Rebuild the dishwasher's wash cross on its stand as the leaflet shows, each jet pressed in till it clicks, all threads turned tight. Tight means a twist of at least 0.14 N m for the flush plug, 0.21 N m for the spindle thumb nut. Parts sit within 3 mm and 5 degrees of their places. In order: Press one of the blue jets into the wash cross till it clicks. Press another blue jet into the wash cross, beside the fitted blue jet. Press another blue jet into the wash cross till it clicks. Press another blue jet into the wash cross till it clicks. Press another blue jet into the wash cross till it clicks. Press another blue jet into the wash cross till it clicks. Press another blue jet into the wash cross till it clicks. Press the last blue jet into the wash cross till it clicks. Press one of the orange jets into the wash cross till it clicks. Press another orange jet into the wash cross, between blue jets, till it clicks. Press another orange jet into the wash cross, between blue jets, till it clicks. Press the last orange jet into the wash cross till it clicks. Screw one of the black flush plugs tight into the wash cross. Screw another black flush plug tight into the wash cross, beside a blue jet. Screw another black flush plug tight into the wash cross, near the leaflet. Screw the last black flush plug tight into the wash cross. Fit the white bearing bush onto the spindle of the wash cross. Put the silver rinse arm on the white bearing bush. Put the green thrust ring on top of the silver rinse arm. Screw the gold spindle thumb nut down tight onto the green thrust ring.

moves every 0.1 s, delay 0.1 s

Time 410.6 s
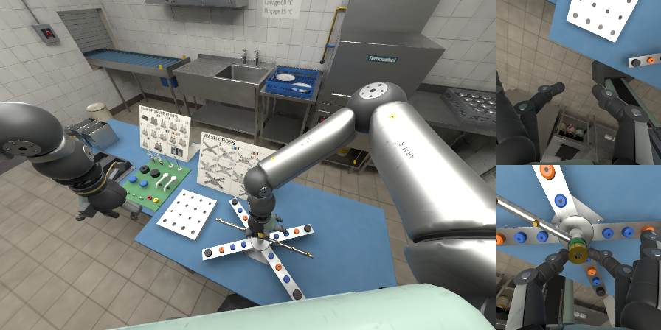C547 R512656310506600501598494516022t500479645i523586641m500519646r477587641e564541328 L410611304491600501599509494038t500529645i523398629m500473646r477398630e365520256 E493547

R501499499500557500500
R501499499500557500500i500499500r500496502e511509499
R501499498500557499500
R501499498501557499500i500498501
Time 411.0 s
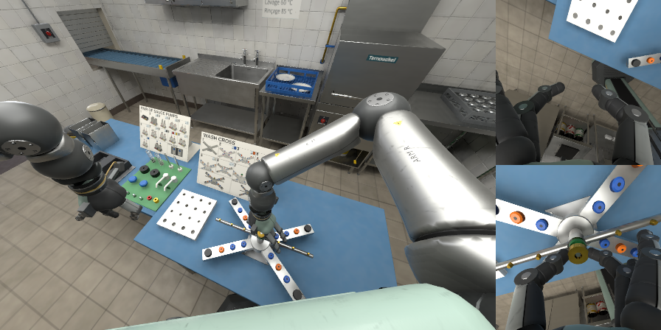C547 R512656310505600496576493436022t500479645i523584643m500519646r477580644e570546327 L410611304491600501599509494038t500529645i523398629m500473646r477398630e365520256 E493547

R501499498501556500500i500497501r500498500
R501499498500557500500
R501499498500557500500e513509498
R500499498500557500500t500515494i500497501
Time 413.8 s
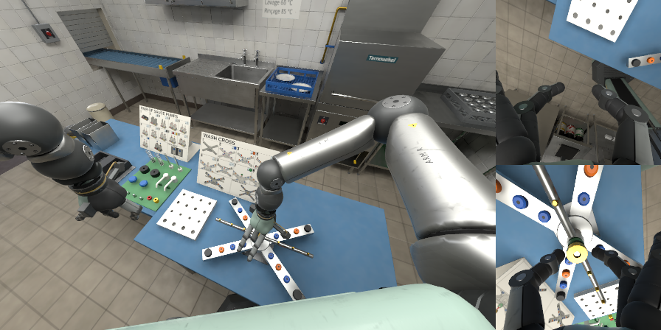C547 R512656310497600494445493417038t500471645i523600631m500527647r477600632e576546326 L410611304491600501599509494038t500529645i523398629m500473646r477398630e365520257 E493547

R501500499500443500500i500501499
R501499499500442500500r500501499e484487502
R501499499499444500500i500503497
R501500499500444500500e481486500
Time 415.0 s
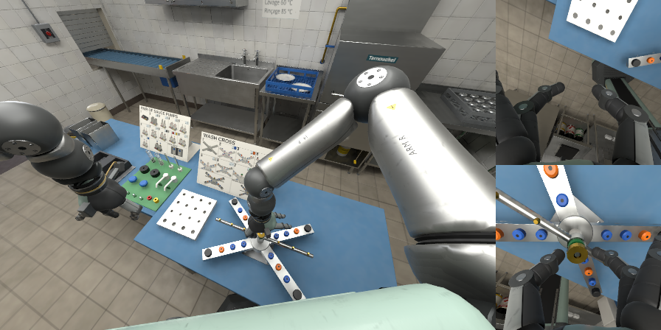C547 R512656310506600504585493552038t500471645i523601631m500527647r477602629e560536327 L410611304491600501599509494038t500529645i523398629m500473646r477398630e366520257 E493547

R501499499500443501500e510504500
R501499498499445501500t500502500i500502498m500498500
R502500498499451500500t500505500m500495500
R502500500500462500500t500505500m500495500
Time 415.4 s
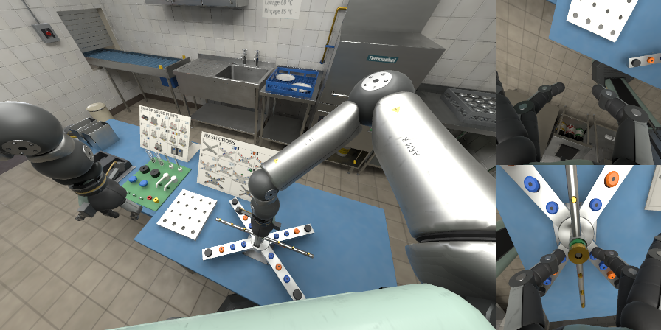C547 R512656310501600506518494598036t500472645i523600631m500526647r477602629e563535327 L410611304491600501599509494038t500529645i523398629m500473646r477398630e365520257 E493547

R501501499500478500500t500505500m500495500
R500500499t500505500m500495500
Rt500505500m500495500
Rt500501499m500498499
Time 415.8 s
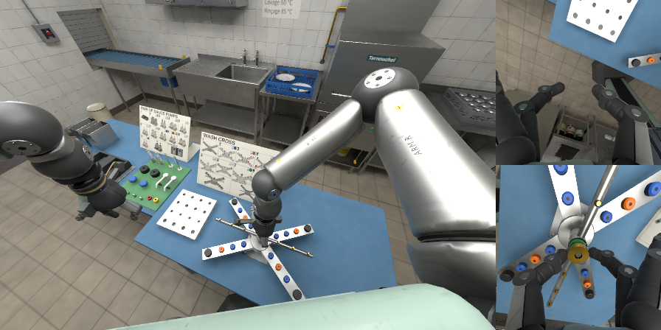C547 R512656310499600506490494599027t500477645i523600632m500521647r477602629e563535327 L410611304491600501599509494038t500529645i523398629m500473646r477398630e365520257 E493547

R501499499500503500500t500506498i500501499m500490497r500498502
R501499499500516500500t500512496i500498502m500482493r500495505
R501500499501531500500t500516494i500495504m500477490r500494505
R501499499501544500500i500493505m500479491r500494505
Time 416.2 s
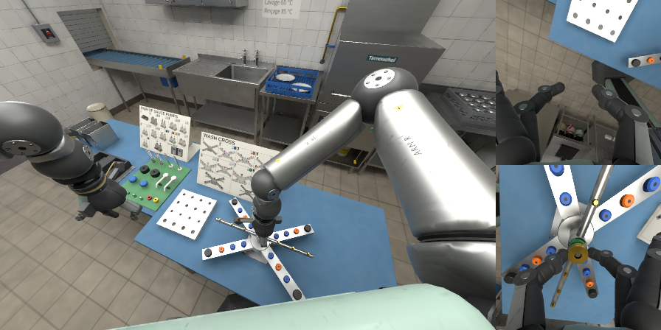C547 R512656310501600506507494600023t500478645i523598633m500519646r477600631e563536327 L410611304491600501599509494038t500529645i523398629m500473646r477398630e365520256 E493547

R501499499500553500500t500516494i500493505m500478491r500494505
R501499499500556500500i500493505r500493505
R501499499501557500500i500493504e500509501
R501499499501557500500i500494504r500494504
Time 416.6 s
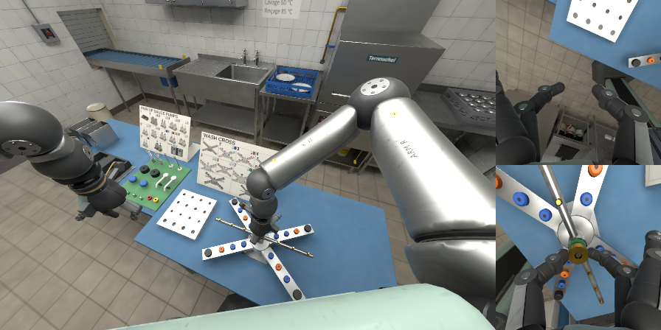C547 R512656310504600504568494573022t500479645i523591638m500519646r477594637e564540327 L410611304491600501599509494038t500529645i523398629m500473646r477398630e365520256 E493547

R501499499501557500500r500494504
R501499499500557500500i500496502r500494504
R501499499500557500500t500515495i500498501r500496502e510510500
R501499498501557500500
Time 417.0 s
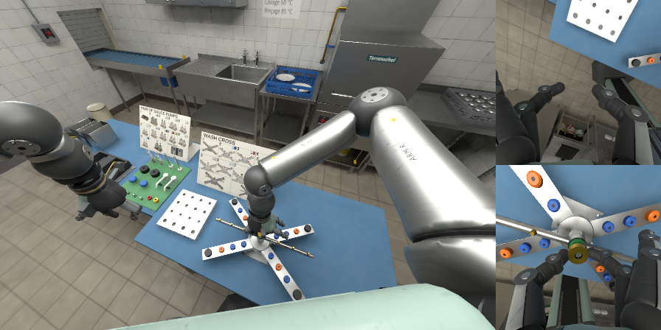C547 R512656310506600500600494495022t500479645i523585642m500519646r477586642e567544328 L410611304491600501599509494038t500529645i523398629m500473646r477398630e365520256 E493547

R501499498501557499500i500498501
R501499498500557500500r500498501
R501499498500557500500r500497502e515510498
R500499498500557500500
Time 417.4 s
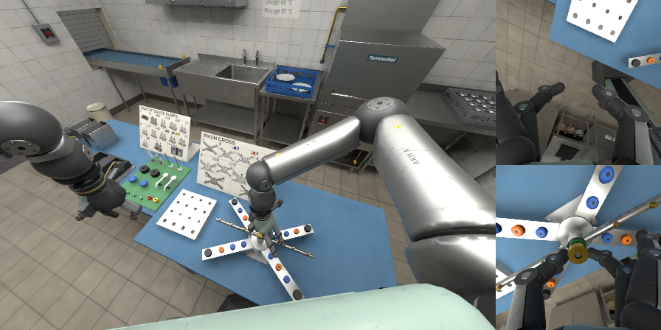C547 R512656310504600495551494414022t500479645i523582644m500519646r477583643e573550327 L410611304491600501599509494038t500529645i523398629m500473646r477398630e365520256 E493547

R500499498500556500500
R500499498500556500500i500499500r500500499e514509497
R500499498500557500500
R500499498500557500500i500498501r500500499
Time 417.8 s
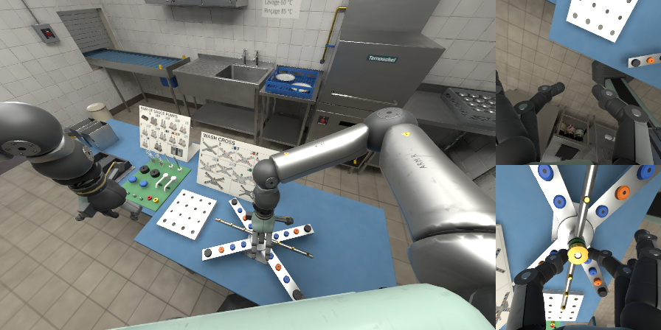C547 R512657310499600493479493402022t500479645i523581644m500518646r477581644e578554326 L410611304491600501599509494038t500529645i523398629m500473646r477398630e365520256 E493547

R500499498500557500500i500497501r500497501
R499499498501557500500e506507498
R499499498501557500500
R499499499500557500500e502500500
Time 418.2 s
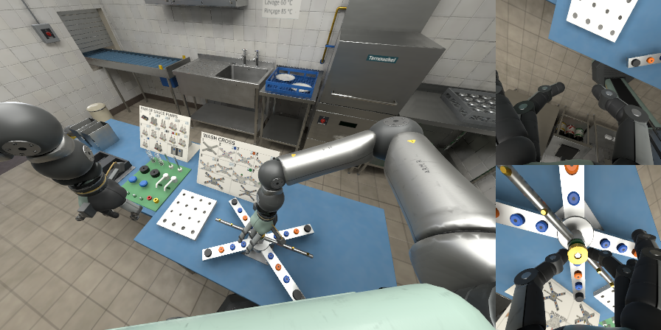C547 R512657310494600498408494462022t500478645i523578645m500518646r477579644e583559324 L410611304491600501599509494038t500529645i523398629m500473646r477398630e365520256 E493547

R499499499500557500500e497494502
R499499499501557500500
R500499499501555500500e494502501
R500499499500549500500e491492503
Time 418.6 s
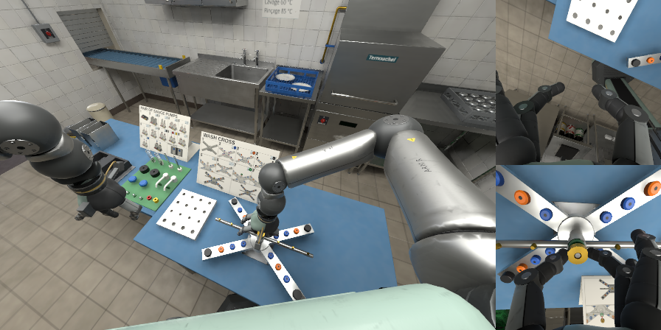C547 R512656310494600502407494536022t500478645i523578645m500518646r477578645e582558325 L410611304491600501599509494038t500529645i523398629m500473646r477398630e365520256 E493547

R500499499500539500500t500512496m500483494
R500498499500522500500t500504499m500494498
R500498499500505501500t500499500m500501500e498497499
R500498499500485501500
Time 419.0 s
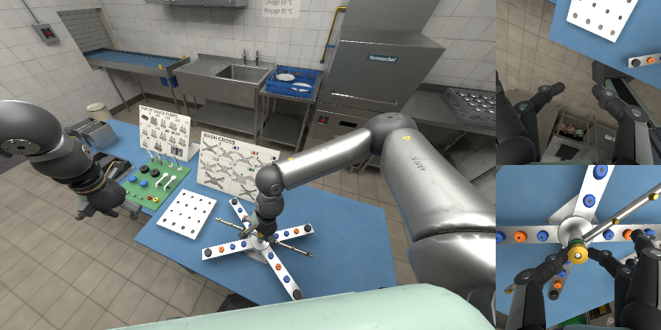C547 R512656310497600505441494581023t500478645i523578645m500519647r477578645e579556326 L410611304491600501599509494038t500529645i523398629m500473646r477398630e365520256 E493547

R500499499500468500500t500499500
R501499499500455500500m500501500
R502499500500447500500t500498500m500502500e505491500
R502499500500444501500t500495499i500508496m500506500r500508496
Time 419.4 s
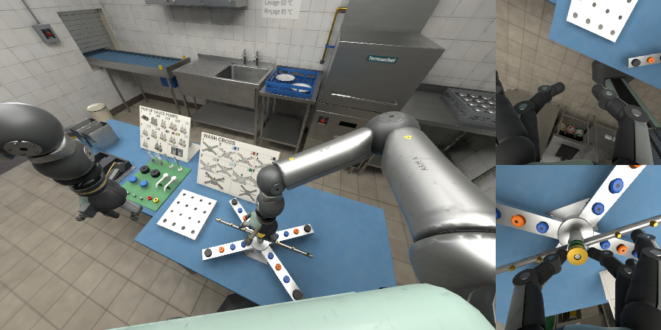C547 R512657310495600502413494550027t500475646i523578645m500520647r477578645e580555326 L410612304491600501599509494038t500529645i523398629m500473646r477398630e365521257 E493547

R501499499500443501500t500495499i500516491r500514493
R501499500500443500500t500497500i500517490r500514492e495492501
R501500499500442500500i500516490r500513491
R501499498500443500500t500501500i500510493r500511491e490489502
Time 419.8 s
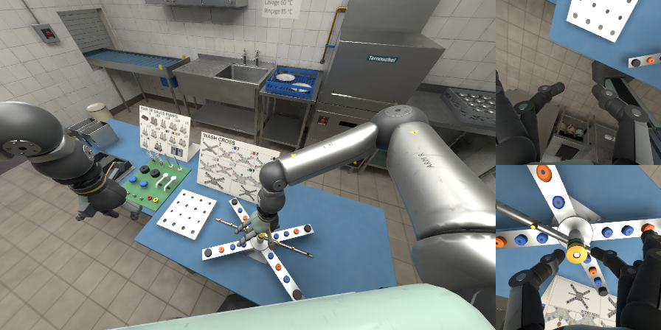C547 R512656310494600498406494467037t500471645i523591638m500526647r477590639e580551326 L410611304491600501599509494038t500529645i523398629m500473646r477398630e365520256 E493547

R501499499500443500500t500501500i500507494r500509493
R501500499500443500500e488488503
R501500499499444501500r500503498
R501499499499443500500e483487502
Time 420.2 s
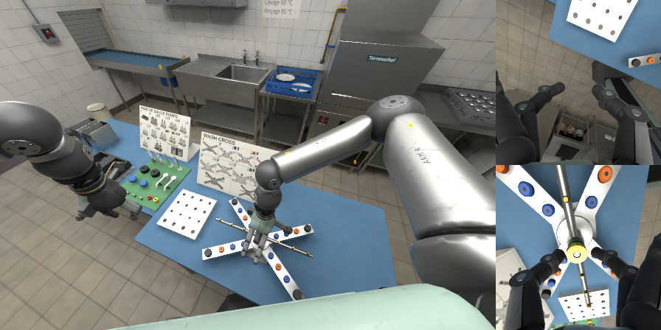C547 R512656310498600494464494407037t500472645i523600632m500526647r477601630e575547327 L410611304491600501599509494038t500529645i523398629m500473646r477398630e365520257 E493547

R501499499500443500500i500502498
R501499499500444500500
R502500499500444500500i500502498e482488500
R501500500500444501500
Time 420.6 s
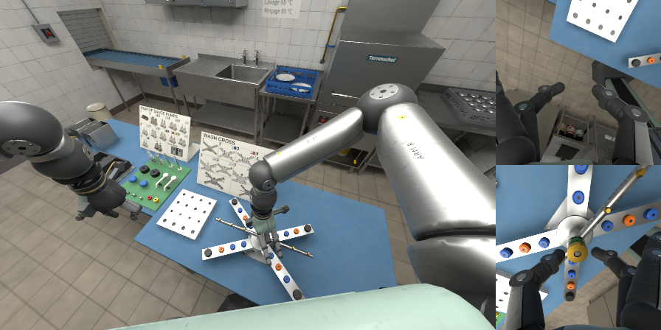C547 R512656309504600494548493413037t500472645i523597634m500526647r477603629e568541327 L410611304491600501599509494038t500529645i523398629m500473646r477398630e365520256 E493547

R501499499500443501500
R502499499500444500500e485487499
R502500499500444500500e491494500
R501499499500443500500e499501501
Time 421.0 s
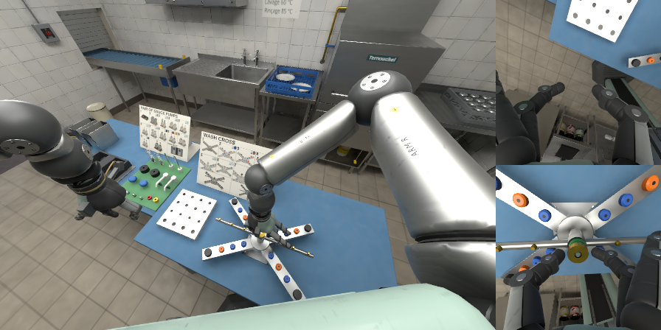C547 R512656310507600499598493479037t500472645i523596635m500526647r477602629e561535327 L410611304491600501599509494038t500529645i523398629m500473646r477398630e365520256 E493547

R501500499499443500500
R501499499499443500500e502500500
R501499499500444501500
R501500498500443501500
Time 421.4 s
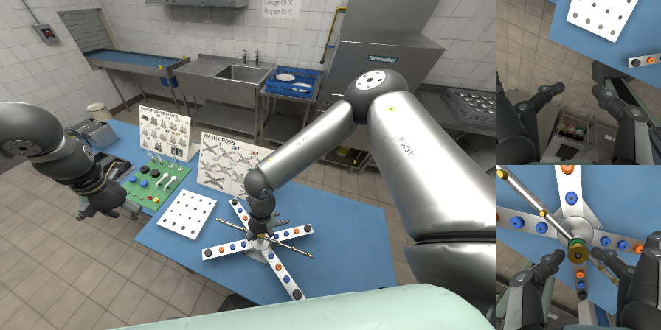C547 R512656310505600504579493561037t500472645i523596635m500526647r477602629e560536327 L410611304491600501599509494038t500529645i523398629m500473646r477398630e365520257 E493547

R501499499500445500500t500502500i500507494m500498500
R501500499500451500500t500505500m500495500
R501500499500461500500t500505500m500495500
R501500499500478500500t500505500m500495500
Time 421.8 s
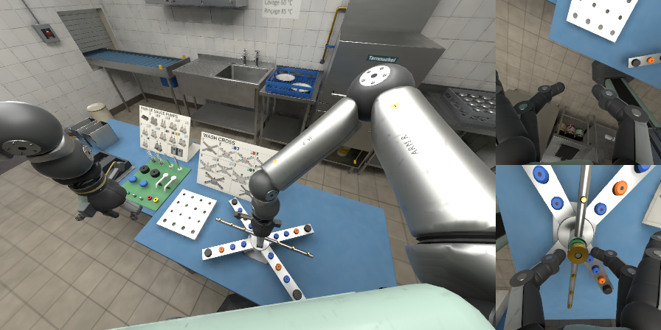C547 R512657310501600507510493599033t500473645i523599633m500524647r477602629e561533326 L410611304491600501599509494038t500529645i523398629m500473646r477398630e365520257 E493547

R502500499500493500500t500505500m500495500
Rt500501500m500498500
Rt500506498i500501499m500491497r500499501
R502500499500503500500t500511496i500498502m500483493r500496503
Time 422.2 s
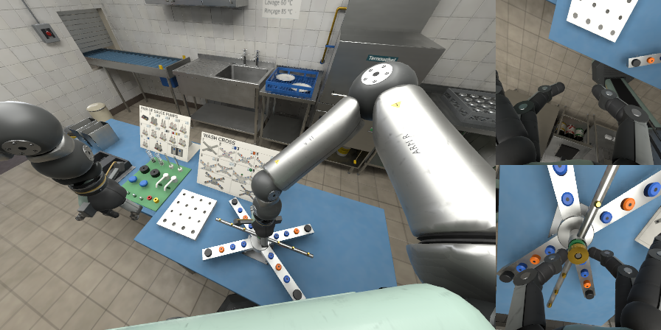C547 R512657310499600507490493599027t500477645i523601631m500521647r477602629e561532326 L410611304491600501599509494038t500529645i523398629m500473646r477398630e365520257 E493547

R502500499500516500500t500516494i500495504m500477490r500493506
R502499499500531500500i500493506r500494505
R502499499500544500500i500493505m500478491r500494505
R501499499501553500500i500493505r500494505
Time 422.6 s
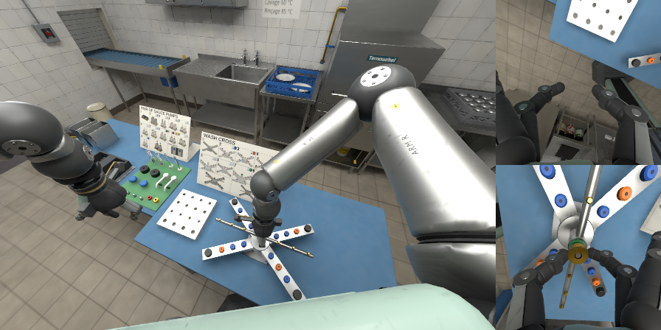C547 R512657310501600506515494599023t500478645i523596635m500519646r477597634e561534326 L410611304491600501599509494038t500529645i523398629m500473646r477398630e366520257 E493547

R501499499501556500500i500494504r500494504
R501499499501556500500i500494504e504509502
R502499499500557500500r500496502
R502499499500557500500i500496502r500495503
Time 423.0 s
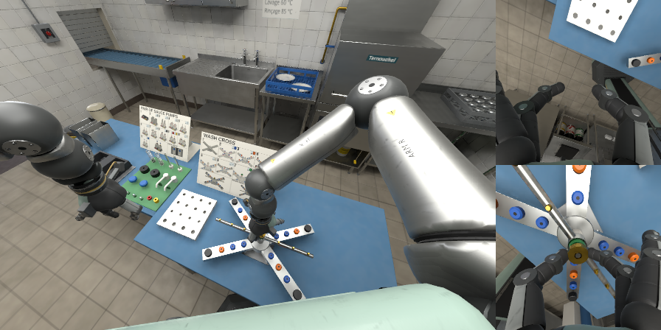C547 R512657310506600503588493547023t500478645i523588641m500519646r477589639e563540327 L410611304491600501599509494038t500529645i523398629m500473646r477398630e366520256 E493547

R501499499501556500500i500498501r500494503e508508501
R501499499501556500500i500498501r500494503
R501499498500557500500i500497501
R501499498500557500500r500495502
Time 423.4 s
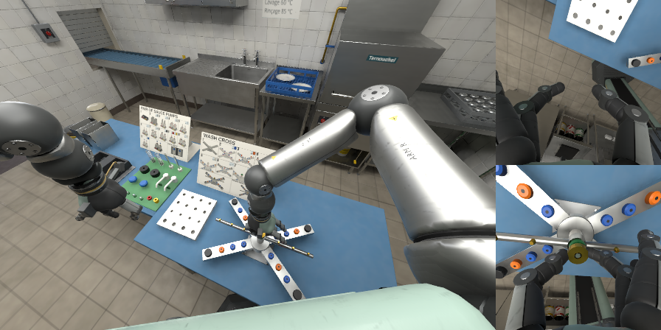C547 R513657310506600499596494474023t500478645i523585642m500519646r477583643e566543328 L410611304491600501599509494038t500529645i523398629m500473646r477398630e366520256 E493547

R501499498500557499500e512511499
R501499498500556499500i500496502r500496502
R501499498501557500500
R501499498501556500500e515509498
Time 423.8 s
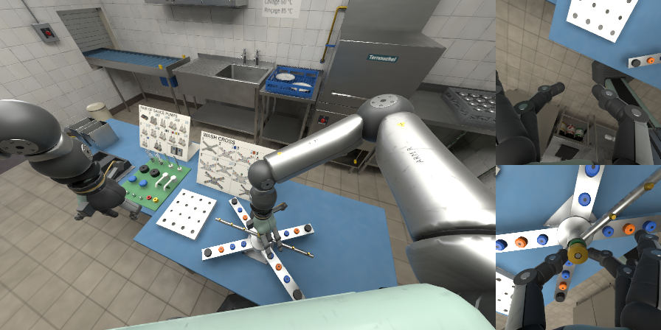C547 R512656310503600494542493410023t500478645i523581644m500519646r477579645e572548327 L410610304491600501599509494038t500529645i523398629m500473646r477398630e365520256 E493547

R501499498500556500500
R501499498500556500500
R501499498500557500500
R501499498500557500500e511508497
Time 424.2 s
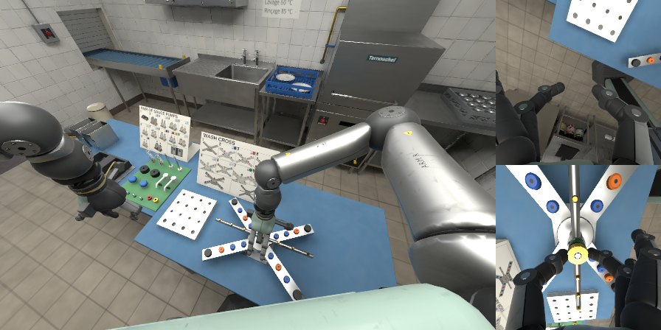C547 R512657309498600494459494409023t500478645i523578645m500519646r477577645e579553326 L410611304491600501599509494038t500529645i523398629m500473646r477398630e365520256 E493547

R500499498500556500500
R500499498501556500500
R500499498501557500500
R500499498500557500500e502508499
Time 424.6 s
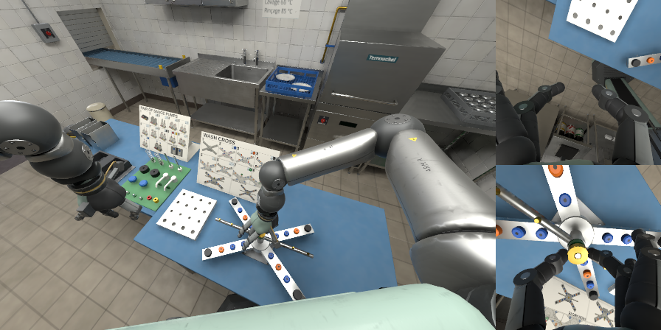C547 R512657310494600499402494483023t500478645i523578645m500519646r477577645e583559324 L410611304491600501599509494038t500529645i523398629m500473646r477398630e365520256 E493547

R500499499500557500500e495495502
R500499499500555500500e493492503
R501499499501549500500
R501499499501540500500t500511496m500484494e493502501
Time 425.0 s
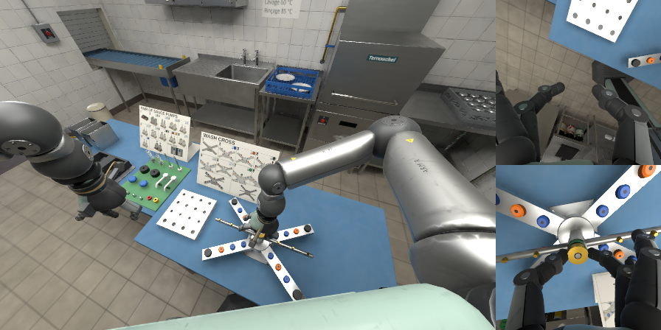C547 R512657310495600503422494562023t500478645i523578645m500519646r477577645e581558325 L410611304491600501599509494038t500529645i523398629m500473646r477398630e365520256 E493547

R501498499500522500500t500504499m500494499
R501498499500505500500t500499500m500501500
R501498499500485500500
R501499499500468500500t500499500
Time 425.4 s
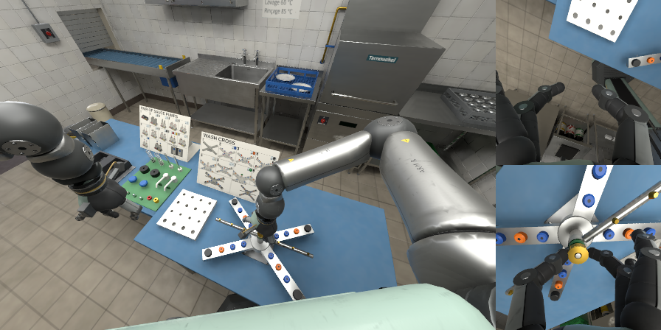C547 R512657310496600505441494580025t500477645i523578645m500520647r477577645e580558325 L410611304491600501599509494038t500529645i523398629m500473646r477398630e365520256 E493547

R501499499500456501500t500499500m500500499
R501499499500448501500t500497500m500502500e505491499
R501499499500444500500t500496500m500504500
R501499499500442500500t500497500i500506497m500504500r500506497
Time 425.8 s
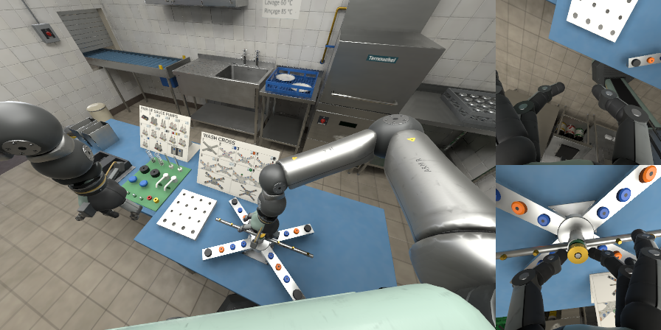C547 R512657310494600502405493531028t500475645i523578645m500521646r477577645e582556325 L410611304491600501599509494038t500529645i523398629m500473646r477398630e365520257 E493547

R501500499499443500500i500514492m500503500r500514492e497492501 Le501500502
R501500499500443500500i500517490m500502500r500514492
R501499499500443501500i500513491r500513492
R501499499500444500500i500511491r500511492e490488503
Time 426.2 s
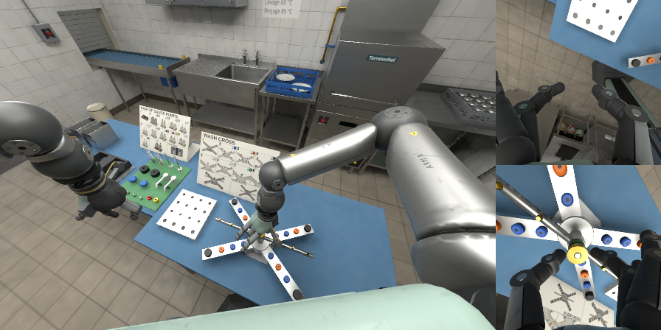C547 R512657310495600496415494447035t500473645i523590639m500525646r477588640e580552326 L410611304491600501599509494038t500529645i523398629m500473646r477398630e365520256 E493547

R501499500500444500500i500508494r500510492
R500499499500443500500i500506495
R501500499500444500500r500505496e485488503
R501500499500443500500i500501499
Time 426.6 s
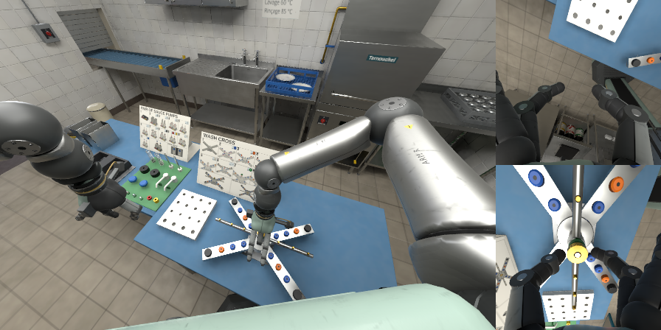C547 R512657309500600494496494400036t500472645i523601630m500526646r477601630e573546327 L410611304491600501599509494038t500529645i523398629m500473646r477398630e365520257 E493547

R501499499500443500500
R501499499499444500500e485489501
R501499499499444500500
R501499499500443500500e484487500
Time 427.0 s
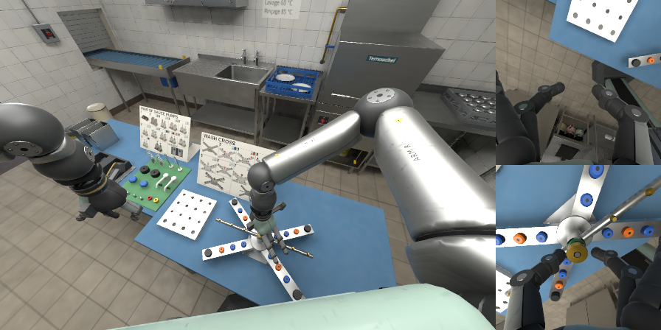C547 R512657310505600495565493425036t500472645i523602629m500526646r477603629e568543327 L410612304491600501599509494038t500529645i523398629m500473646r477398630e365521257 E493547

R501499499500443501500
R502500499500444501500e487487498
R502500499500444500500
R501499499500443500500e499499500
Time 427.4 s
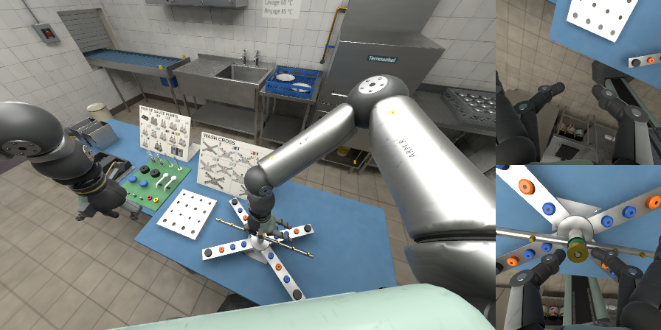C547 R512657310506600500600494501036t500472645i523602629m500526646r477603629e561537327 L410611304491600501599509494038t500529645i523398629m500473646r477398630e365520257 E493547

R501499499499443500500
R502500499499444500500
R501499499500444501500e509504500
R501499499500445501500t500502500m500499501
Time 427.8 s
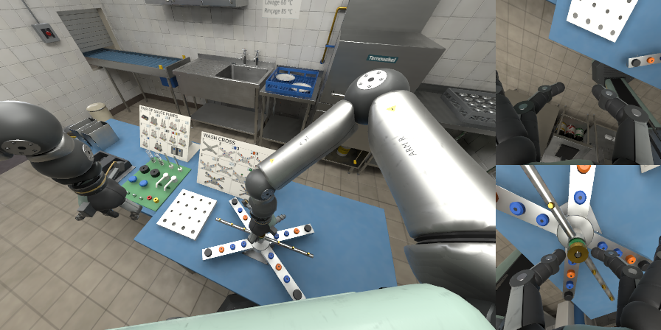C547 R512656310505600505564493577036t500472645i523602629m500526646r477603629e560535327 L410611304491600501599509494038t500529645i523398629m500473646r477398630e365520257 E493547

R502500499500452500500t500505500m500496501
R501501499500461500500t500505500
R500501498500477500500t500505500m500494500
Rt500502500m500494500
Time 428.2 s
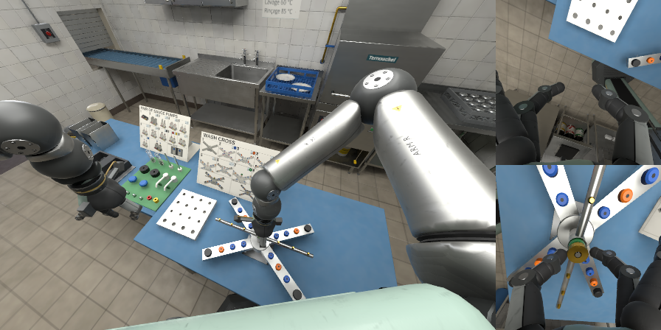C547 R512657310500600507496493600030t500476645i523602629m500523647r477603629e563535327 L410611304491600501599509494038t500529645i523398629m500473646r477398630e365520256 E493547

Rm500498499
Rt500506498i500498502m500490496r500498502
Rt500512496i500495505m500482493r500494505
Rt500516494i500494505m500477490
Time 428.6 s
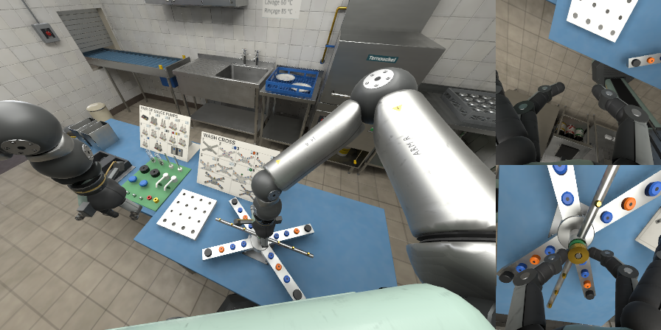C547 R512657310500600507490493599026t500477645i523602630m500521647r477602630e563535327 L410611304491600501599509494038t500529645i523398629m500473646r477398630e365520256 E493547

R502499499500508500500i500494505r500494505
R501499499500522500500i500494505m500477491r500494505
R501499500500536500500i500493505r500494505
R502499500500546500500i500493505r500493505
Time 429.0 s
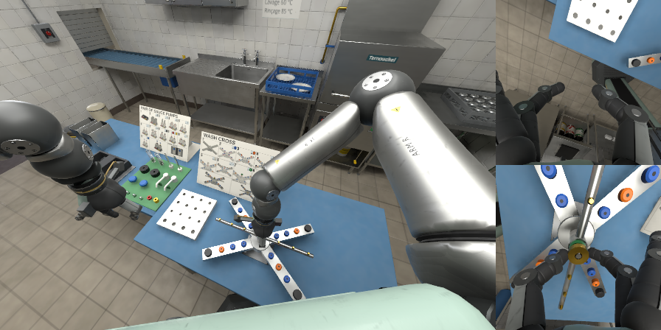C547 R512657310501600506513494599024t500478645i523595636m500520646r477595636e563536327 L410611304491600501599509494038t500529645i523398629m500473646r477398630e366520256 E493547

R502499499501550500500
R502499499501552500500i500495503m500478491
R501499499501553500500r500497502
R502499499500553500500i500496502r500496502e501508500
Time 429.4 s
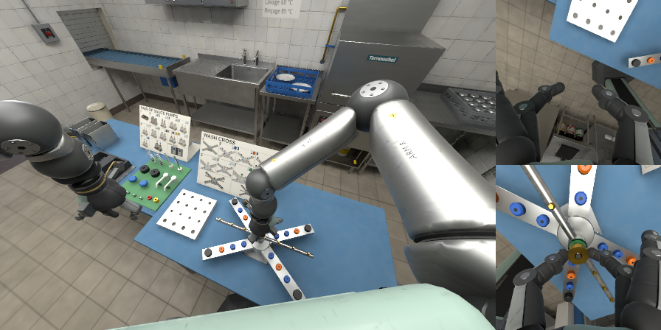C547 R512657310505600504578494562024t500478645i523588641m500520646r477589640e564540327 L410611304491600501599509494038t500529645i523398629m500473646r477398630e366520256 E493547

R502499499500552500500i500496502
R501499499501552500500
R502499498500553500500i500496502r500496502
R501499498500553500500
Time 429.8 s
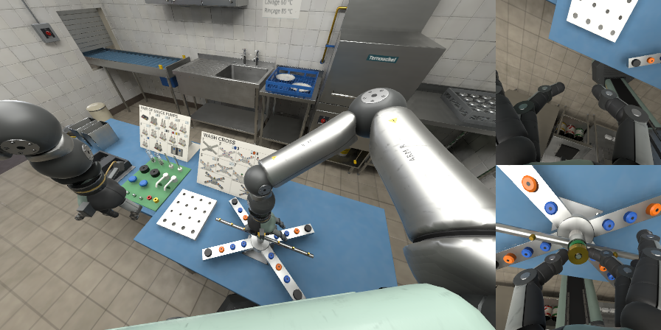C547 R512657310506600500599494488024t500478645i523583643m500520646r477585642e566544328 L410611304491600501599509494038t500529645i523398629m500473646r477398630e366520256 E493547

R501499498500553500500
R501499498500553500500i500497501r500497501e509508498
R501499498500553500500
R501499498500553499500i500498501r500497501
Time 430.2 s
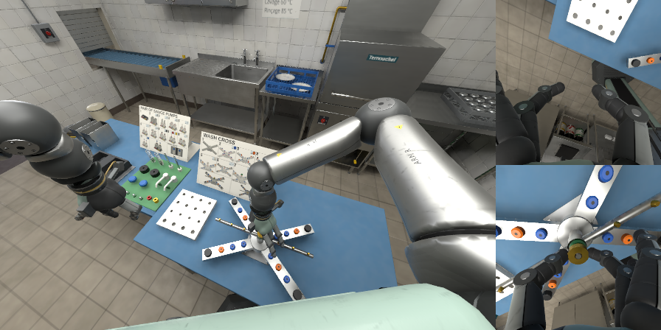C547 R512657310504600495559493420024t500478645i523580644m500520646r477580644e571549327 L410611304491600501599509494038t500529645i523398629m500473646r477398630e365520256 E493547

R501499498500552500500
R500499498500552500500
R500499498500553500500e512509497
R500499498501553500500
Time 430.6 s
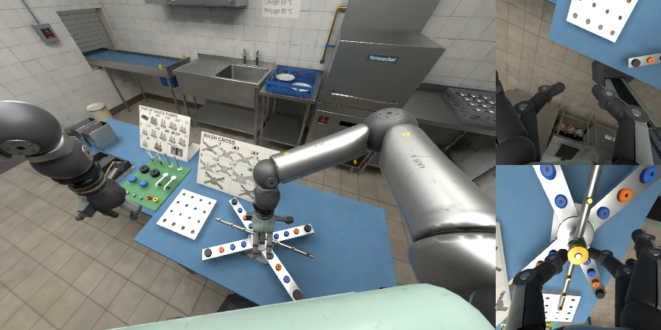C547 R512657310499600493474493404024t500478645i523579645m500520646r477579645e579555326 L410611304491600501599509494038t500529645i523398629m500473646r477398630e365520256 E493547

R500499498501549500500
R501499499500541500500
R500499499500528500500
R500499499500513500500
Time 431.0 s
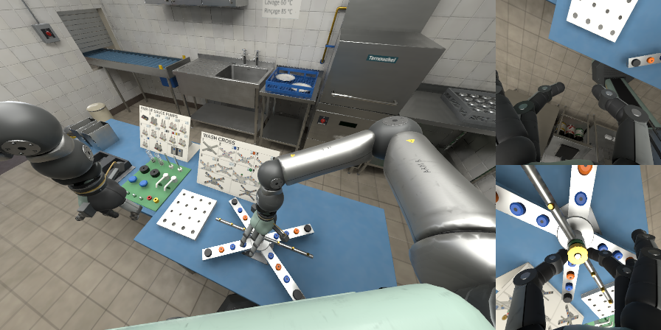C547 R512657310495600496426494433022t500478644i523578645m500518646r477579645e582558325 L410611304491600501599509494038t500529645i523398629m500473646r477398630e365520256 E493547

hold
hold
R501499500t500519493m500476490
R501499501500503500500t500527487i500501499m500464480r500501500
R501499501500513500500t500529486m500461477e501497500
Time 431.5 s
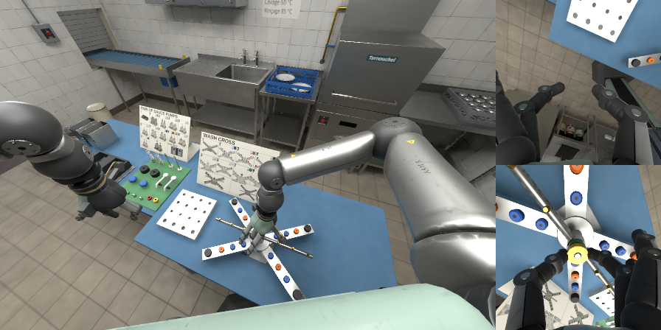C547 R512657310495600496422494438022t500479644i523578645m500518646r477579645e582559325 L410611304491600501599509494038t500529645i523398629m500473646r477398630e365520256 E493547

R500499501500523500500t500529486i500499500m500459476r500499500
R500499500500528500500
R501499500501528500500
R501499500501517500500
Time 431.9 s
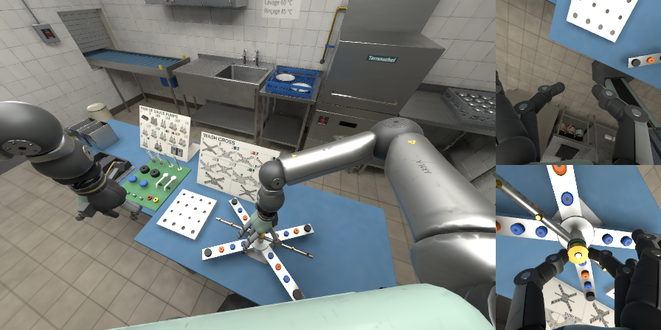C547 R512657310494600497408494463021t500480644i523578645m500518646r477578645e583559325 L410611304491600501599509494038t500529645i523398629m500473646r477398630e365520257 E493547

R501499500500506500500
hold
hold
R501498499t500515494m500477490
Rt500499500m500499500
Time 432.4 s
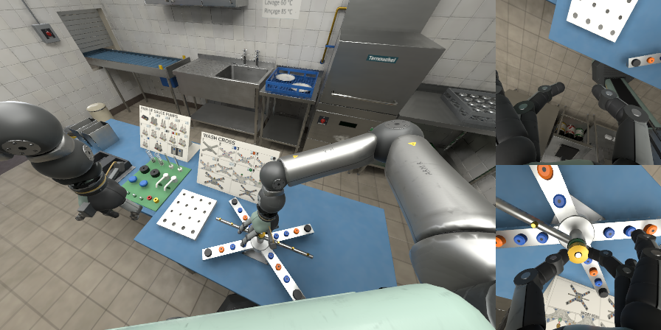C547 R512657310494600498403494476021t500480644i523578645m500518646r477578645e584560324 L410611304491600501599509494038t500529645i523398629m500473646r477398630e365520257 E493547

R501497499m500501500
hold
R501497499t500500499
R501494499t500499500i500502499m500500499r500502499
